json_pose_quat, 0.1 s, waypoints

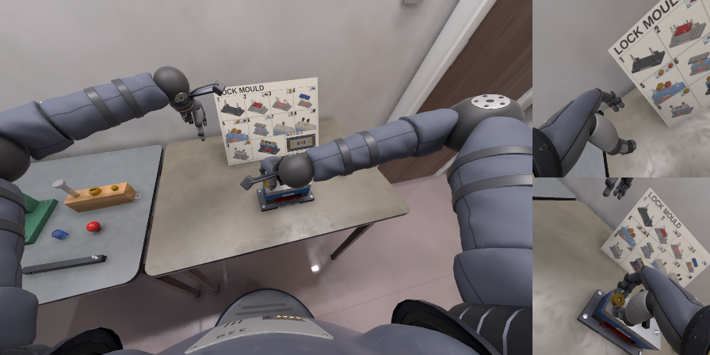R 480 -39 105, 9 3 -100, 96 26 9, 19, tips 13 29 124, 24 63 125, 5 63 125, -9 40 60, -21 39 54. L 661 179 194, 1 0 -100, -99 -17 -1, 67, tips 15 -6 124, 24 -88 125, 7 -88 125, -10 -40 66, -22 -39 60. Camera 126 -6 564, 63 -5 -77, -7 -100 0
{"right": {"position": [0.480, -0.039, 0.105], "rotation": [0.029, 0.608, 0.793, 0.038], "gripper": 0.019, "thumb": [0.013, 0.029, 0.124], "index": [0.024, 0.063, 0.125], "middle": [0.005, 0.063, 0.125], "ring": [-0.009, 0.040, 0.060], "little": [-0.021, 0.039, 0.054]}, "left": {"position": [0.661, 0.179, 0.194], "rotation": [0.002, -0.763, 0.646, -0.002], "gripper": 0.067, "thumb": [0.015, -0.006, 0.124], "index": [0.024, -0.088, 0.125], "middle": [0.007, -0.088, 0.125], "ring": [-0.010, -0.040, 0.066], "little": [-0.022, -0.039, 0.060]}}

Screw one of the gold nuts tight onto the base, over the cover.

{"right": {"position": [0.480, -0.038, 0.106], "rotation": [0.034, 0.725, 0.687, 0.033], "gripper": 0.004, "thumb": [0.018, 0.058, 0.113], "index": [0.022, 0.048, 0.120], "middle": [0.005, 0.050, 0.119], "ring": [-0.009, 0.040, 0.058], "little": [-0.021, 0.041, 0.052]}, "left": {"little": [-0.021, -0.039, 0.060]}}
